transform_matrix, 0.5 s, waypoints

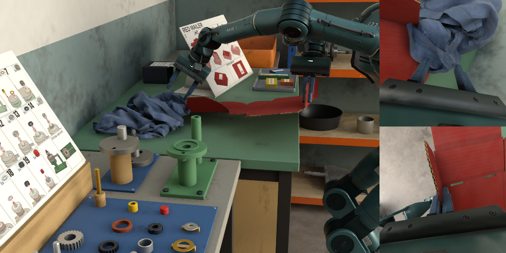R 299 214 119, 5 44 -89, 99 -10 0, 3. L 715 134 103, 54 -3 -84, 84 0 54, 56. Base. Camera 309 1572 523, 23 -91 -34, -97 -24 -3
right matrix: 0.091 0.995 0.046 0.299 0.890 -0.102 0.444 0.214 0.446 0.001 -0.895 0.119; gripper: 0.003
left matrix: 0.019 0.841 0.540 0.715 1.000 -0.004 -0.029 0.134 -0.022 0.540 -0.841 0.103; gripper: 0.056
base: 0.000 0.000 0.000

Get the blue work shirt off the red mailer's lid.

right matrix: 0.092 0.995 0.046 0.299 0.889 -0.102 0.447 0.214 0.449 0.000 -0.893 0.119; gripper: 0.000
left matrix: 0.062 0.810 0.584 0.733 0.998 -0.032 -0.061 0.134 -0.030 0.586 -0.810 0.075; gripper: 0.046
